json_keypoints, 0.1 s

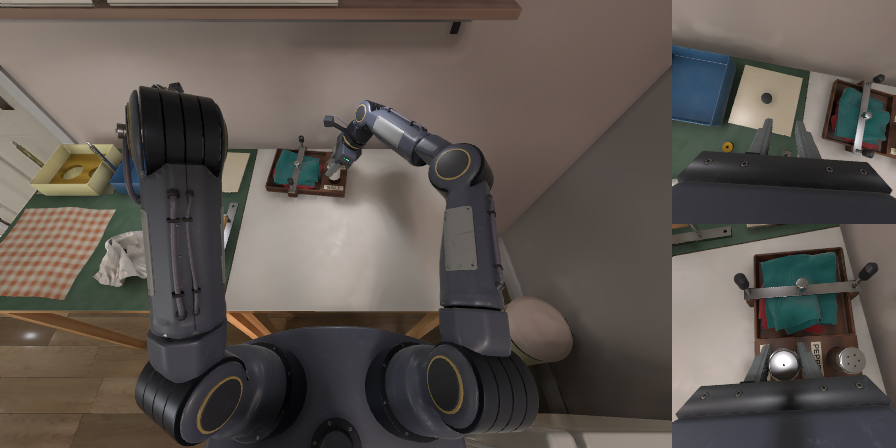R 672 17 79, 4 50 -87, 100 -8 0, 38. L 644 359 189, 49 4 -87, 9 -100 1, 32. Base. Head 0 57. Camera 44 0 716, 54 0 -84, 0 -100 0
{"right": {"points": [667.0, -42.7, 183.2, 643.0, 19.1, 79.1, 700.3, 14.6, 79.1]}, "left": {"points": [584.5, 354.5, 293.6, 646.2, 333.2, 189.5, 641.5, 385.1, 189.2]}, "base": [0.0, 0.0, 0.000], "head": [-0.001, 0.994]}

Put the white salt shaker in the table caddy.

{"right": {"points": [666.7, -42.8, 180.3, 660.8, 17.6, 76.3, 681.8, 15.9, 76.2]}, "left": {"points": [584.7, 354.8, 293.3, 646.4, 333.5, 189.3, 641.7, 385.4, 188.9]}, "base": [0.1, 0.0, 0.000], "head": [0.001, 0.993]}
